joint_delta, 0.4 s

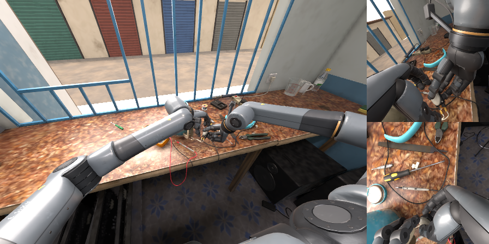R joints 37 95 -49 113 -92 48 -27, 537 -264 115, 61 62 -49, -12 -54 -83, 20, tips 16 27 123, 25 63 124, 6 65 124, -13 42 57. L joints 65 14 -58 88 55 -57 31, 539 -236 147, -11 -24 -96, -60 79 -12, 62, tips 17 -8 124, 27 -86 125, 6 -86 124, -13 -40 67. Torso joints 709. Camera 132 -22 573, 74 -20 -65, -26 -96 0

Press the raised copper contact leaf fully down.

R500500500500500500500485t502522492i499488496m500490496r500499500 L505468478457477519499501t500500500i500500500m500501500r500500500
